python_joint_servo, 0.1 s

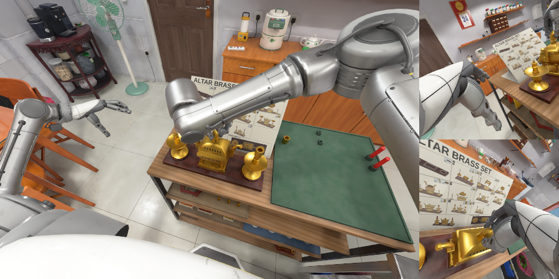R joints 103 12 -93 111 79 -101 159, 502 122 208, 0 0 -100, 77 -64 0, 19, tips 16 33 134, 26 70 134, 6 66 135, -11 47 60. L joints -14 48 34 115 93 -68 -20, 466 524 177, 25 -38 -89, -88 30 -38, 104, tips 9 10 133, 25 -112 135, 6 -113 135, -11 -113 131. Torso joints 798. Base. Camera 127 27 651, 60 19 -78, 30 -95 0
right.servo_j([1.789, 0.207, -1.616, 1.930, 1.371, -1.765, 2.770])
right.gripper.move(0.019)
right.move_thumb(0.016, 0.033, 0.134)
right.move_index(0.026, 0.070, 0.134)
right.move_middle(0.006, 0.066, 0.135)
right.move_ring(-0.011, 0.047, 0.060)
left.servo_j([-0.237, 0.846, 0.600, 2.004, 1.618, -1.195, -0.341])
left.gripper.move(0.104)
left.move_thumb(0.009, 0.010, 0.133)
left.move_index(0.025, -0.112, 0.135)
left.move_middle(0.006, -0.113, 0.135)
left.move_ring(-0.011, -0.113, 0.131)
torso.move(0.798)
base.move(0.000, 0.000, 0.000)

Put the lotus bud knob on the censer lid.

right.servo_j([1.790, 0.208, -1.615, 1.929, 1.373, -1.767, 2.767])
right.gripper.move(0.022)
right.move_thumb(0.015, 0.031, 0.134)
right.move_index(0.026, 0.071, 0.134)
right.move_middle(0.007, 0.068, 0.135)
